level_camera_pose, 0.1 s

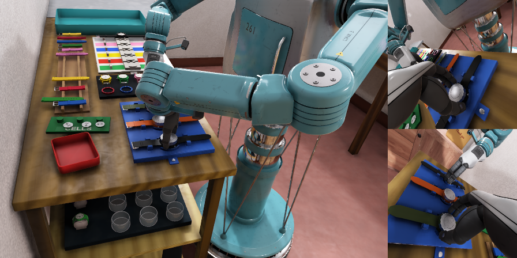R -71 459 785, 0 100 1, -10 1 -100, 47, tips 15 16 124, 24 78 125, 7 78 125. L -16 460 614, 0 100 0, -10 0 -100, 48, tips 15 -16 124, 24 -79 126, 7 -78 125. Base. Camera 1297, 6 57 82, 99 -11 0
R482615446500600501490501400047t500500500i500500500m500500500 L496615404500600500490500400048t500500500i500500500m500500500 B500500500

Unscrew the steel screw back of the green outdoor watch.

R482615446500600500462500407038t500505500i500495500m500496500 L496615404500600500463500407038t500495500i500505500m500505500
